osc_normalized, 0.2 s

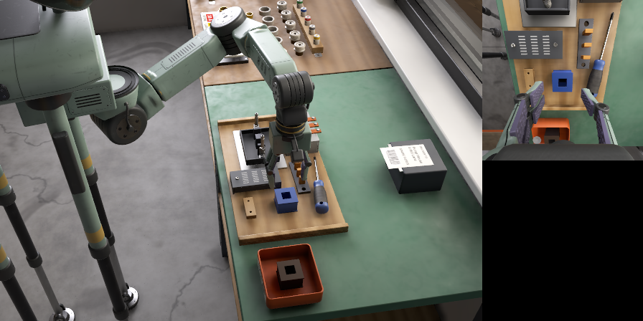R 574 -271 113, 0 0 -100, 99 -16 0, 66. Base. Camera 219 -1094 1012, 20 69 -69, 96 -30 -1

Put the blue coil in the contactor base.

[-0.001, -0.005, -0.025, 0.000, 0.000, 0.000, -0.10, 0.000, 0.000, 0.000]
